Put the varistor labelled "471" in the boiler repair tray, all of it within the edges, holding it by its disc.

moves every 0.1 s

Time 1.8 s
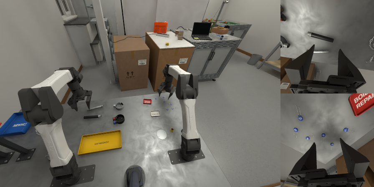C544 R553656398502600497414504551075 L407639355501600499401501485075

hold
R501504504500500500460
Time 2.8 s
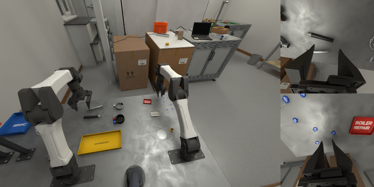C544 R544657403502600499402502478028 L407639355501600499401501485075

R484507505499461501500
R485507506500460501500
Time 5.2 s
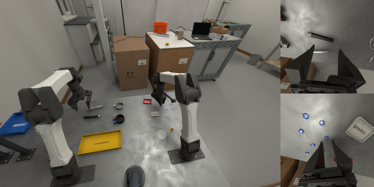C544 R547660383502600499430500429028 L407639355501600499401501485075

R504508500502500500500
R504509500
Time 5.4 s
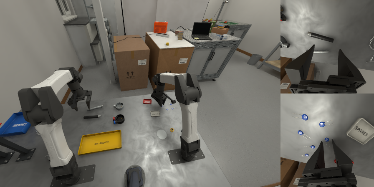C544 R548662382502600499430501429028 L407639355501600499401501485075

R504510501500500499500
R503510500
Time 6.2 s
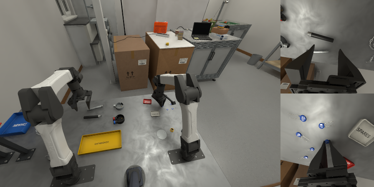C544 R548664382501600499430500429013 L407639355501600499401501485075

R503507500499499498497
hold
R504507501499500498497
R504507500499500499497
R503507500499499499497
R503507500499499499497
R503507500499500499497
R503507500499500499497
R503507500499499498497
R503507500499499499497
R503507500499500499497
hold
R503507500499500499497
R503500501500500499505
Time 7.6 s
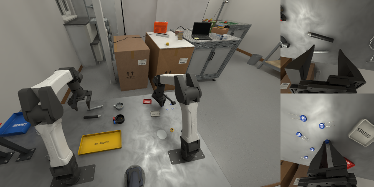C544 R548664382501600499430501429012 L407639355501600499401501485075

R502487503502500500500
R498474505502497500500
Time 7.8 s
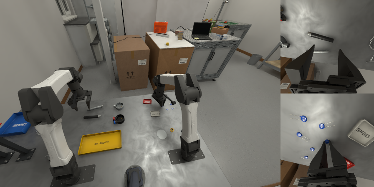C544 R548662382502600499430500429012 L407639355501600499401501485075

R491463508503494501500
R480463513503489501500
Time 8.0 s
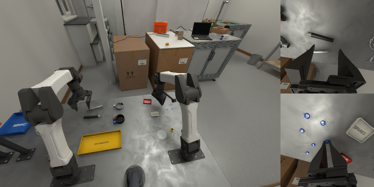C544 R546657383501600499433500426012 L407639355501600499401501485075

R466475516502484500500
R455489518500480499500
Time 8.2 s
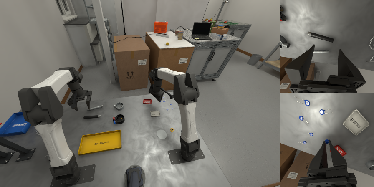C544 R539651387501600502441502419012 L407639355501600499401501485075

R452502518498479499500
R456510515497479498500
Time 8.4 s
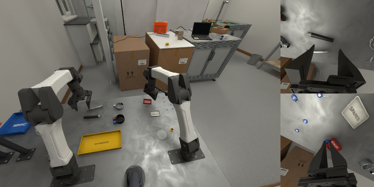C544 R530652391501600501452501412012 L407639355501600499401501485075

R463514512498479498500
R472514510499482499500
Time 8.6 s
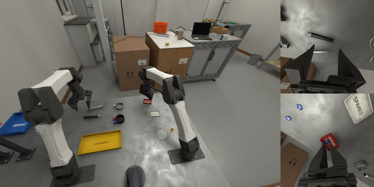C544 R524654393501600500464501407012 L407639355501600499401501485075

R480513509500486500500
R487510507501491500500
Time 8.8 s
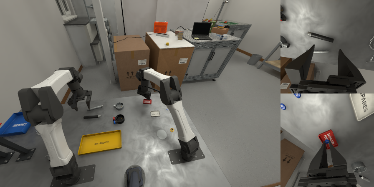C544 R521656394501600501471501404012 L407639355501600499401501485075

R493507504500495499500
hold
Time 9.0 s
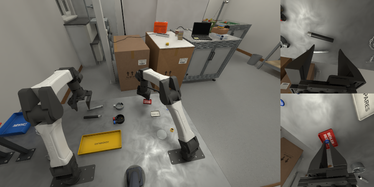C544 R520656395501600501473501404012 L407639355501600499401501485075

R498504502
hold
R499508499499499499500
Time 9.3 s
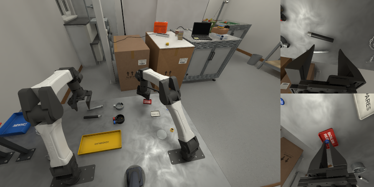C544 R520656395501600501473502404012 L407639355501600499401501485075

R499514496498500498500
R499520494497500498500
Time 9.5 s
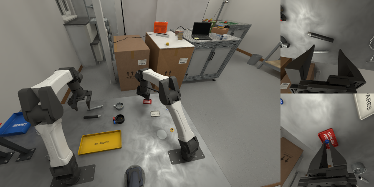C544 R519658395501600501473501404012 L407639355501600499401501485075

R500523494
R501522495498500498500
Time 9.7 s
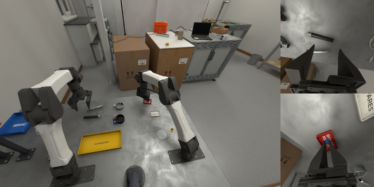C544 R519661394501600500473500404012 L407639355501600499401501485075

R500518497
R500514497
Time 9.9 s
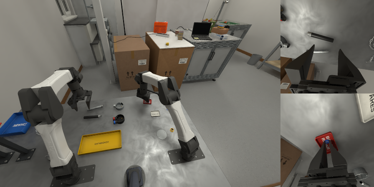C544 R520663394502600500473500404012 L407639355501600499401501485075

R500510498
hold
hold
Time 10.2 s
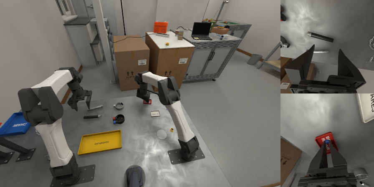C544 R520663394502600500473500404012 L407639355501600499401501485075

R500508498499500499511
hold
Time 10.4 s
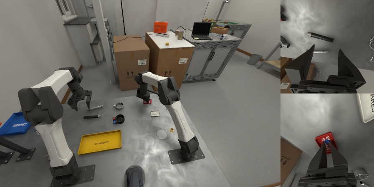C544 R520663394502600500473501404023 L407639355501600499401501485075

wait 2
R500503497
R499494498
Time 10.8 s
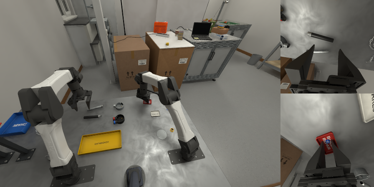C544 R520663394502600500473501404023 L407639355501600499401501485075

R499481498
R498469500500500500500
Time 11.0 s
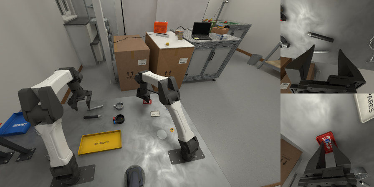C544 R520660393503600499473500404023 L407639355501600499401501485075

R499460498501500501500
R502453493502500501500
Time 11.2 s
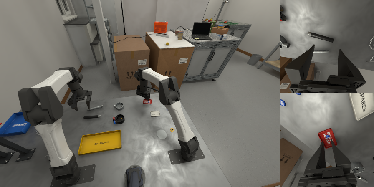C544 R520653394502600500473500404023 L407639355501600499401501485075

R503457491503500502500
R501468494
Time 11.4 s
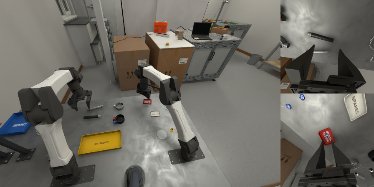C544 R521647392502600499473500404023 L407639355501600499401501485075

hold
hold
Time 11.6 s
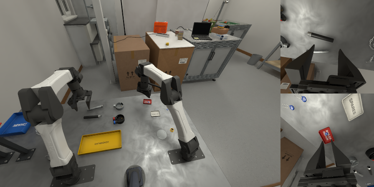C544 R521644391502600501473501404023 L407639355501600499401501485075

hold
R498490499502500501540
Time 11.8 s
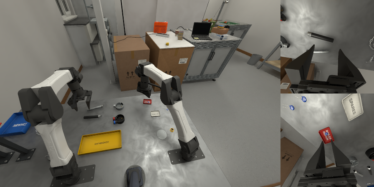C544 R521644391502600501473501404023 L407639355501600499401501485075

R498490499502500501540
R498490499502500501540
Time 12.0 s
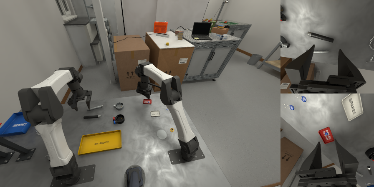C544 R521644391502600501473501404056 L407639355501600499401501485075

hold
hold
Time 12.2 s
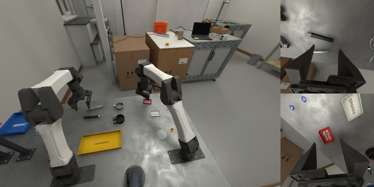C544 R521644391502600501473501404074 L407639355501600499401501485075

hold
hold
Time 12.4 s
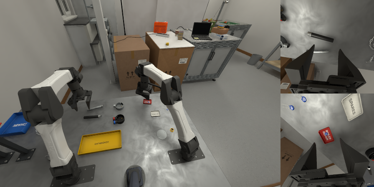C544 R521644391502600501473501404074 L407639355501600499401501485075

hold
hold
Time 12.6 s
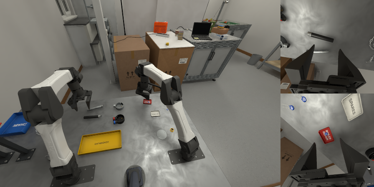C544 R521644391502600501473501404074 L407639355501600499401501485075

hold
hold
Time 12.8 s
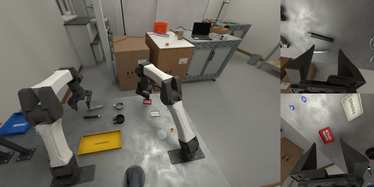C544 R521644391502600501473501404074 L407639355501600499401501485075

done
